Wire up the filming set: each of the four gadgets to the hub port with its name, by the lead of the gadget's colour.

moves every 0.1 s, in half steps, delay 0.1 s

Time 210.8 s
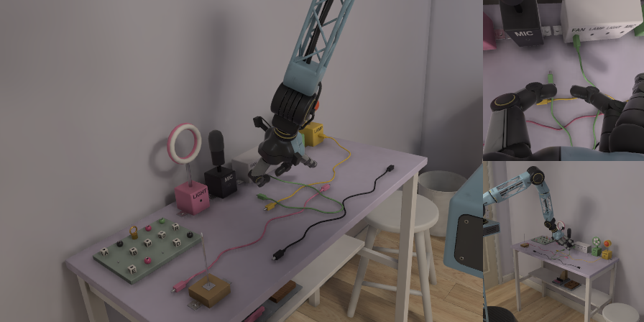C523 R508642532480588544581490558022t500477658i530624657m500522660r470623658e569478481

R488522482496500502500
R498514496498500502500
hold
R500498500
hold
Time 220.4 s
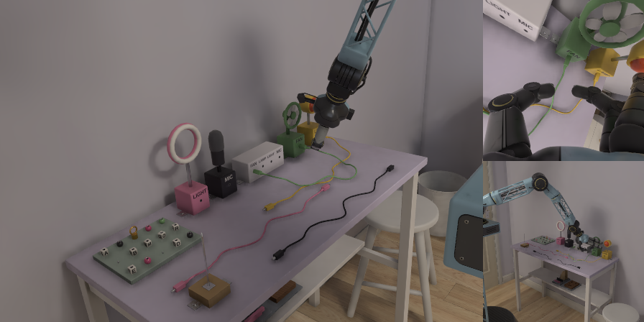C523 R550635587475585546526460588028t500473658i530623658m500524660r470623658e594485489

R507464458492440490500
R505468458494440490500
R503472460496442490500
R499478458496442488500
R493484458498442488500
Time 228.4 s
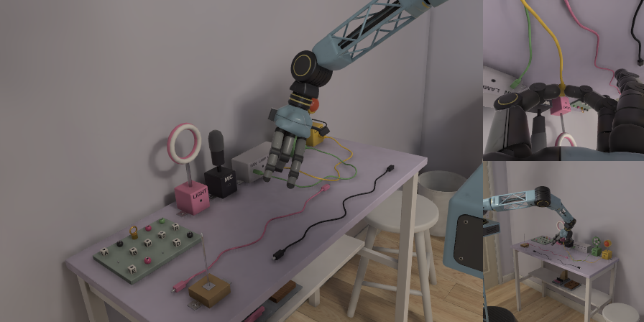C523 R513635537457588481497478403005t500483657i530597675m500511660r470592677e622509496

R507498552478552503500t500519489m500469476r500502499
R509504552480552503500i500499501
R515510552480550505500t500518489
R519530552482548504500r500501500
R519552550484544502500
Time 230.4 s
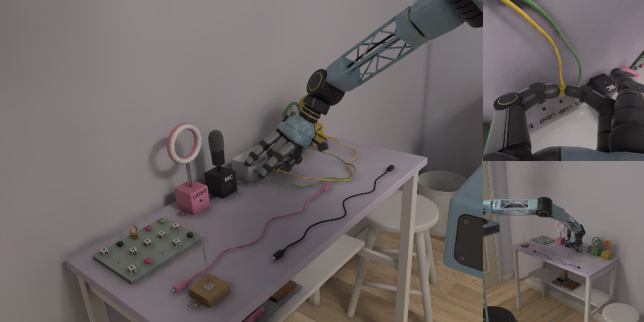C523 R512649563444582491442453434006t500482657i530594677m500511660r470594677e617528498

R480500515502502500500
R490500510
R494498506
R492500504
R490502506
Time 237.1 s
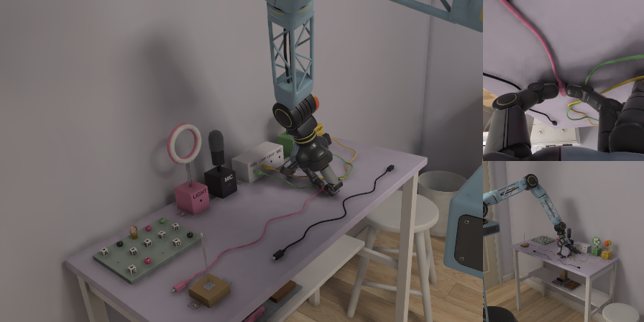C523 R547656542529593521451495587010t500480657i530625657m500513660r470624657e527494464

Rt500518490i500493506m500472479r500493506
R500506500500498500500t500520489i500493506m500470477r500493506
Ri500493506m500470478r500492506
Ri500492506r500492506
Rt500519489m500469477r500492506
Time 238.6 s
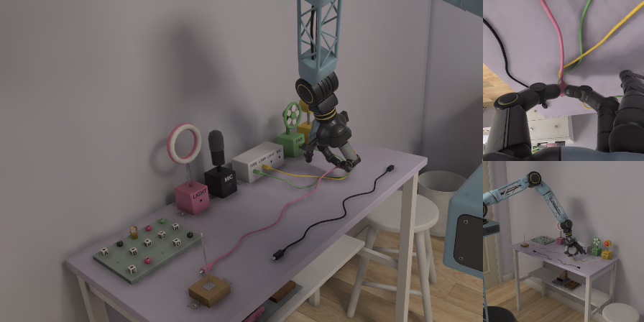C523 R565644561524594524442494581005t500483657i530604671m500511660r470602673e549485475

R560458560500464512500t500520488i500491504m500467475r500497501e613460537
R541466543500458514500i500493503r500498501e613460529
R525472527502456514500i500495502r500498501e615462523
R504480512502456514500r500497501e617470519
R484484502502454516500e619478519
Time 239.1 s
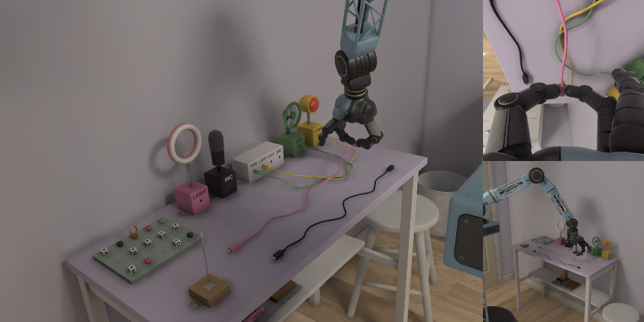C523 R574635571503595530417485554005t500483657i530595676m500511660r470599675e578476482

R468490497500450518500e619490519
R456490497500448518500r500497501e619504519
R448494495500446518500e621518519
R442494494500446518500
R440496494501446520500
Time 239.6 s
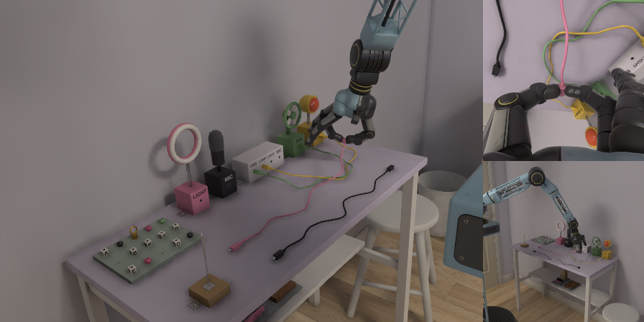C523 R562633570476594526404473510005t500483657i530594676m500511660r470595676e607478486

R438498494501448520500
R436500492501448520500
R428502490500446518500e565578520
R426512488500446518500e545590523
R422526484500448518500e529602525
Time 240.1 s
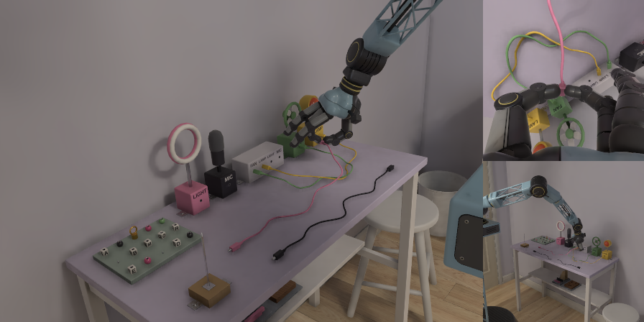C523 R544633568453588509416459464005t500483657i530594676m500511660r470595676e626496492

R422542484500452518500e507612528
R422554484500456516500e487616526
R430558490500464512500
R444552503500474510500
R460536511500484508500
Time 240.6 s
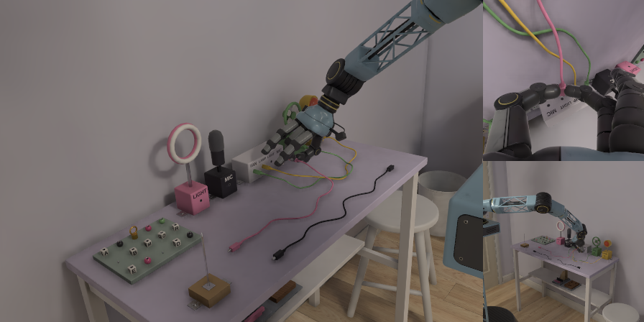C523 R525646566443582490440450437005t500483657i530594676m500511660r470595676e622524498

R474520511500492504500
R488506508t500519489m500469477r500499501
R496500504502500500500t500516491i500496502m500473481r500496502
Rt500513493i500493503m500478485r500493503
Rt500509496i500495502m500483490r500495502
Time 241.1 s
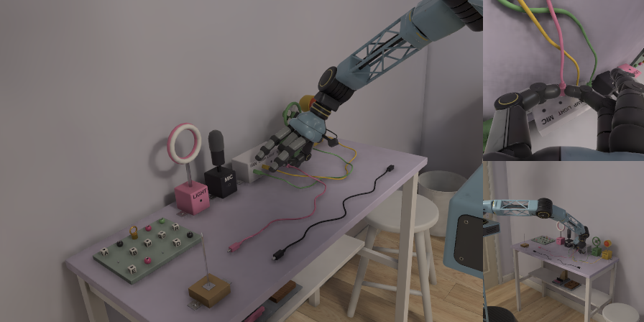C523 R521649568442581488444450434005t500483657i530591678m500511661r470592678e618529498

Ri500499500r500499500
Rt500510495i500503499r500503499
hold
R496500502i500504499r500503498
R488500508500502500500
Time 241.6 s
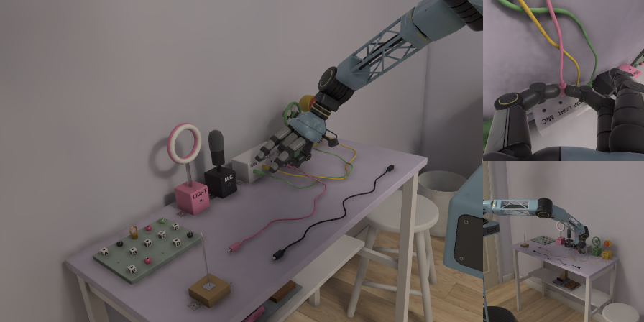C523 R521649568442581488444450434005t500482658i530593677m500511661r470592677e618529498

R482500514
R478500519500502500500
R480500517
R484500512502502500500
R492498508
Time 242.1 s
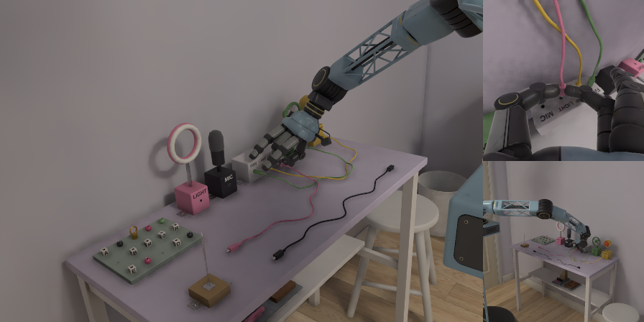C523 R516649572442581489443450435005t500482658i530594677m500511661r470593676e612532499

R494498506
R494500506
R490502506
R486502508t500512494i500501499m500480487r500501500
R482502510t500514492m500477484
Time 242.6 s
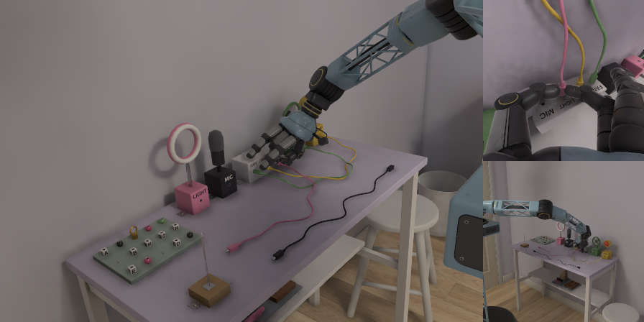C523 R515649574442581490442450435005t500483657i530594677m500511661r470594676e610534499

R480504511t500516491m500474482r500501500
R482504510t500517490m500471479
R484504508t500519488m500468476
Rt500520488m500467475
hold
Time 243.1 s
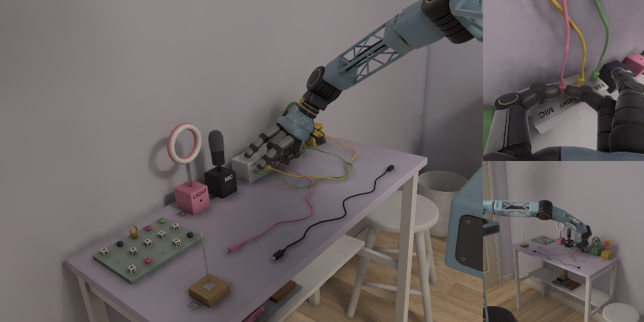C523 R514649575442581490442450435005t500483657i530595676m500511660r470595676e609535499

hold
R494502504t500510494m500481489
R498500502t500500499m500499500
R500500500t500499500
Rm500501500
Rt500499500
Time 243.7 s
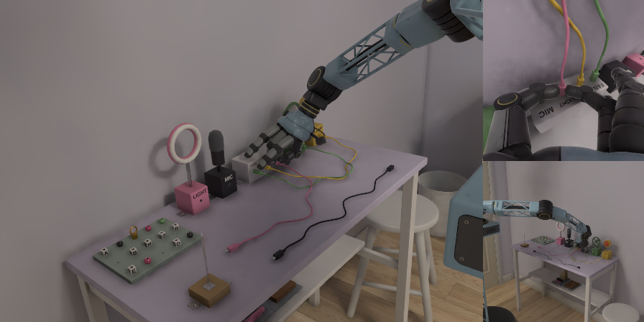C523 R514649575442581490442450435008t500481657i530595676m500512661r470595676e609534499

R500500498m500501500
R506498492t500495500i500502499m500504499r500502499
R516492484500498500500t500490502i500515492m500511499r500515492
R529476467502492498500t500487502i500517491m500511499r500517491
R537460451506486498500t500494501i500516490r500516490
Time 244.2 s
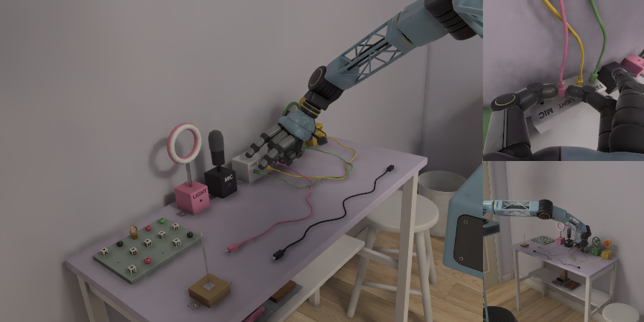C523 R516648572442581489443451434021t500475658i530603672m500520660r470603672e614530499

R522458429510476500500t500499500i500515489m500503500r500515490
R496470410512466500500t500504499i500513490m500499500r500513491
R469486397514462498500t500504500m500499500r500509493
R455496391514462498500
R451500387514460498500i500502498r500503497
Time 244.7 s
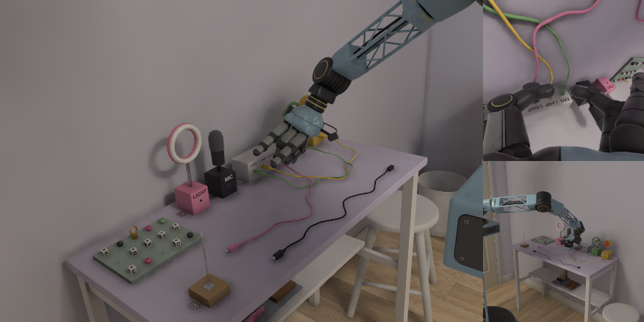C523 R516641550447583484462460417027t500473658i530623658m500523660r470622659e620514497

R451500387514460498500
R451500387514460498500
R451500387514460498500r500504496
R451500389514462498500r500504496
R451500387514462498500
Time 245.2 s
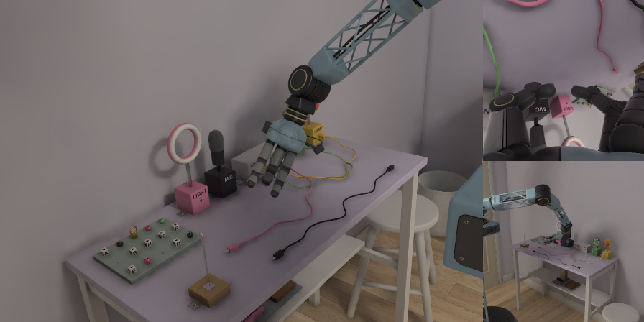C523 R503641520456587478495473404026t500474658i530624657m500523660r470622659e610504496

R451500387516462498500r500504496
R451500387516462498500r500503497
R451500387514460498500
R451500391514462498500
R459508405514464498500
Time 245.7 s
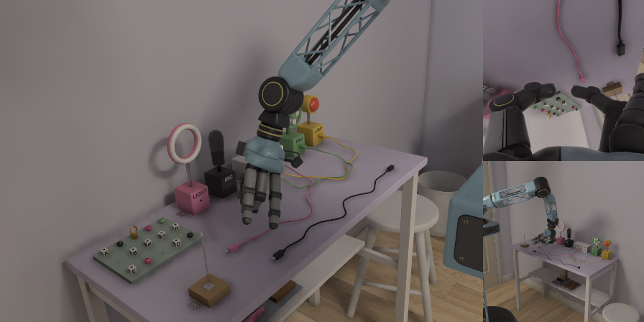C523 R490641490465591477530487405026t500474658i530625657m500523660r470621660e589493491

R466514423512468498500
R481520454508478500500
R494520482504488500500
R500512496
Rr500503497
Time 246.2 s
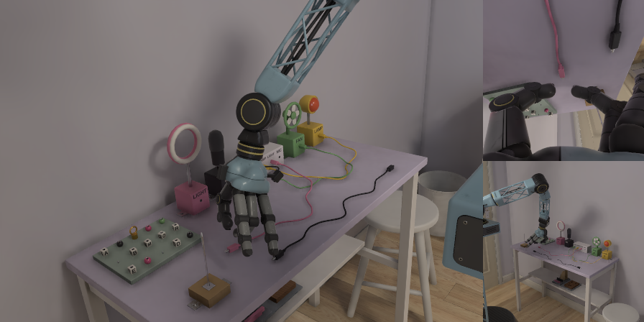C523 R484645476471593478549495413026t500474658i530625657m500523660r470621660e577492489

R498500500500500500500
hold
R500502500r500503497
R502512500
R502522502
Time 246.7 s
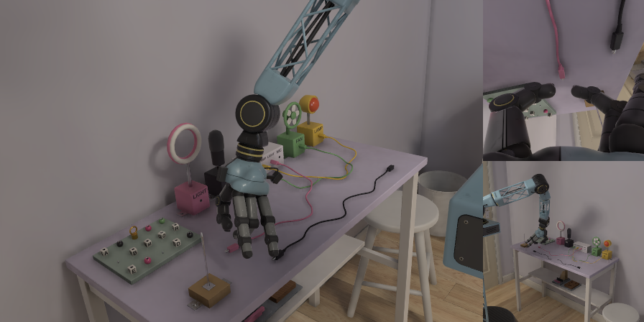C523 R483646476471593478549495413026t500474658i530625657m500523660r470620661e577493489

R502532504r500503497
R502536504
R502534502r500503497
R500528500t500502500m500499501r500507494
R500520500t500505500m500495501
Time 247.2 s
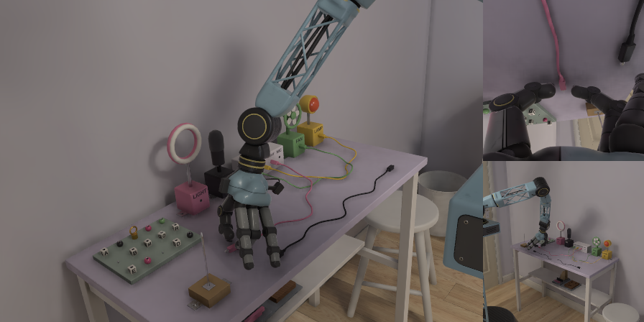C523 R484654476471593478549494413026t500474658i530625657m500523660r470618663e575500491

R500514500m500495500
Rt500504500m500494499
Rm500494499
R504506496500500498500t500502501m500495500
R504506496t500502501m500495500
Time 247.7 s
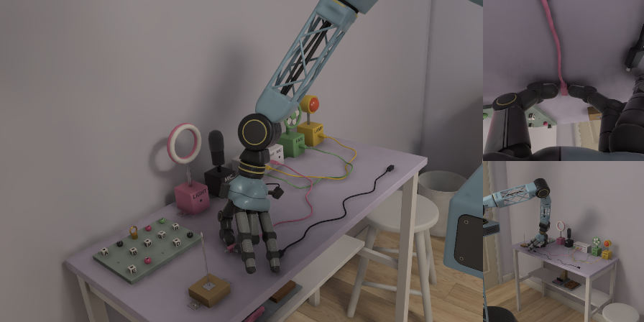C523 R484656477471593478549495413013t500479657i530625657m500516660r470625657e574500491

Rt500503501m500495500
Rt500504501m500498500
Rt500502499i500499501m500494497r500499501
Rt500510494i500495504m500482488r500496503
Rt500516490i500493506m500472479r500492506
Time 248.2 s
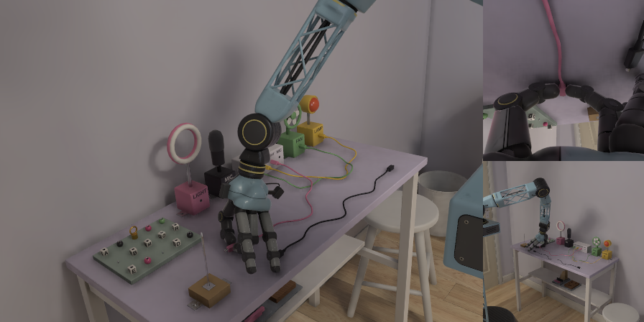C523 R484656477471593479549495413008t500481657i530624657m500512660r470624657e574500490

Rt500518489i500493506m500471478r500492506
Rt500519489i500492506m500470478r500492506
Rr500492506
Ri500492506r500492505
Rr500492505
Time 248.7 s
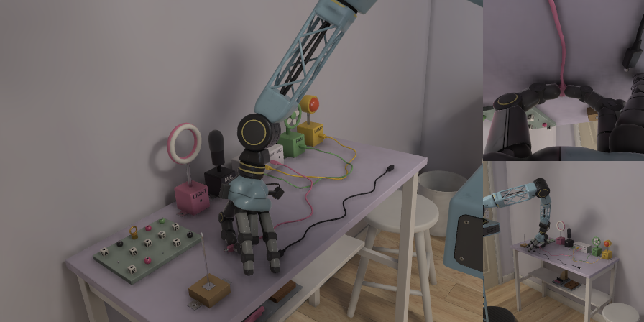C523 R484656476472593478549494413005t500483656i530621659m500511659r470612667e574500491

Ri500492506r500492505
Rr500492505
Rr500492505
R500500500m500469477r500493504
R498492500
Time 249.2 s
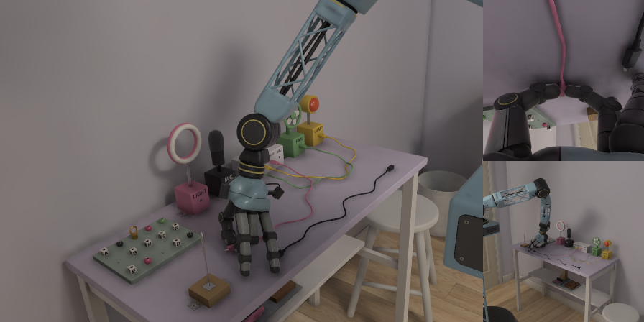C523 R484656476472593477549493413005t500483656i530620660m500511659r470600674e574500491

R498478504500506502500
R498466510496514502500i500492506
R496460518490526502500t500516491i500492505m500473481r500498501
R495460526486536502500t500513493i500492505m500478485r500497501
R493468532484542502500i500492505m500477485
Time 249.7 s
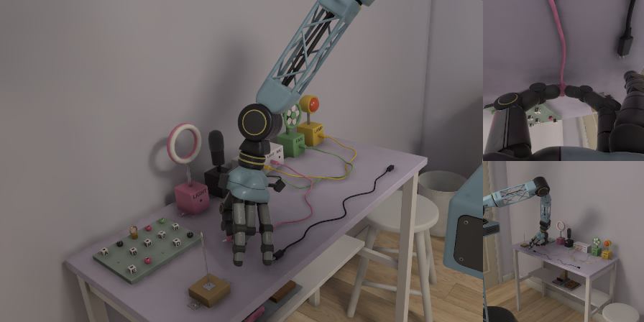C523 R483649479468592477536490407005t500483656i530609668m500511660r470596676e580496491

R493480536484546502500t500515492i500492504m500474482r500499500
R491490540482548502500t500517490i500493504m500472479r500499500
R489498544482548502500t500519489i500494504m500469477
R489500548480548503500i500495503r500500499
R489502550480550505500i500494503
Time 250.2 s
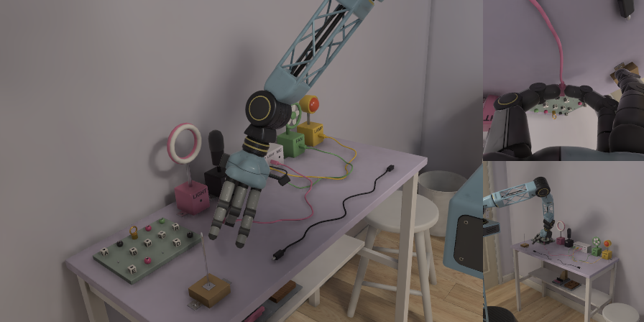C523 R481645490457588479494474404005t500483656i530599674m500511660r470593677e587498493

R487500554482550504500i500496502m500469476
R485502554482550502500
R483504556482548502500
R483506556484546502500
R479510553488536502500
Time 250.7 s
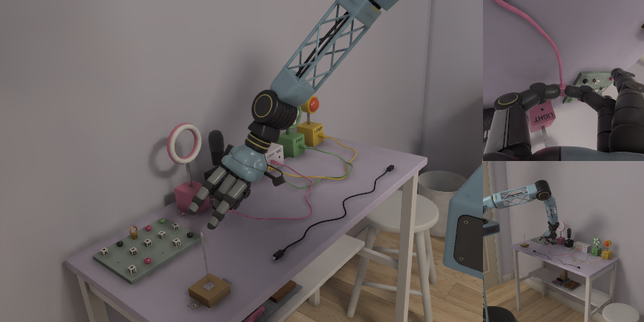C523 R477646505447584486453458422005t500483657i530594676m500511660r470594676e590503495

R475518541492524500500
R479516525496514500500e476518501
R486508514e484506498
R494502506t500517490m500471478r500500501e492500498
Rt500514492i500496501m500475482r500497502
